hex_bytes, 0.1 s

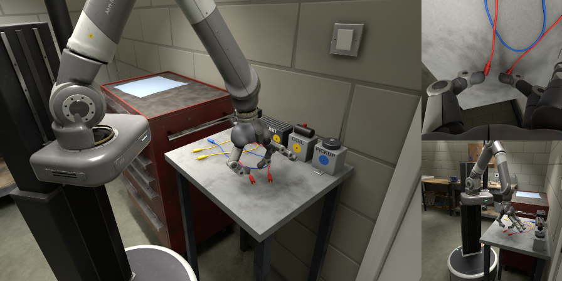R 113 468 660, 13 99 -3, 92 -11 38, 26, tips 0 -25 158, 30 125 156, 0 24 160, -30 125 156. Base. Camera 1356, -2 47 88, 100 5 0

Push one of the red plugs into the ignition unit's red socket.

7FB7F780380880280FD4D800800800800800800800800800800800800800800800
